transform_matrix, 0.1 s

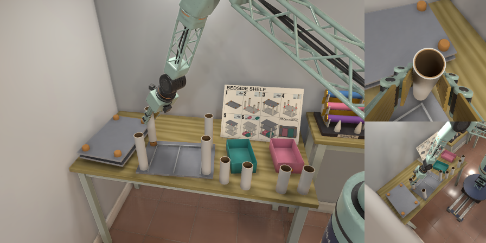R 875 -560 187, 52 -34 -79, -55 -83 0, 42. Base. Camera 418 496 876, 22 -82 -54, -97 -23 -5
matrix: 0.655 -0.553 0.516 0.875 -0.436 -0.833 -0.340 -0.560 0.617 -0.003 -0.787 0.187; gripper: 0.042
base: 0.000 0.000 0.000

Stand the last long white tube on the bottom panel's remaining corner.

matrix: 0.654 -0.553 0.516 0.875 -0.437 -0.833 -0.339 -0.560 0.617 -0.004 -0.787 0.182
